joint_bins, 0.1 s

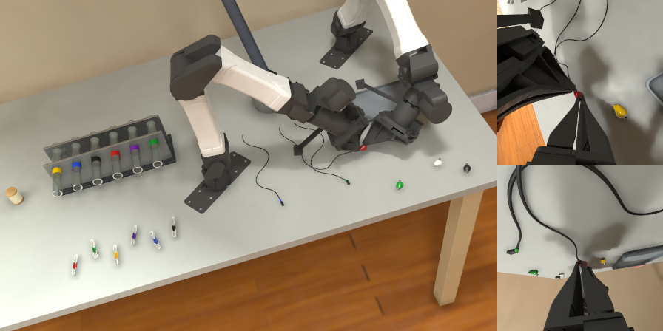R joints 44 -2 137 3 86 -5, 310 -45 29, 43 52 -74, -77 64 0, 5. L joints 32 33 95 43 51 34, 325 -12 33, -22 -61 -76, -6 79 -61, 4. Camera 829 -808 1126, -50 40 -77, 76 62 -17

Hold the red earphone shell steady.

130 128 128 129 132 132 0 128 128 128 128 128 128 0
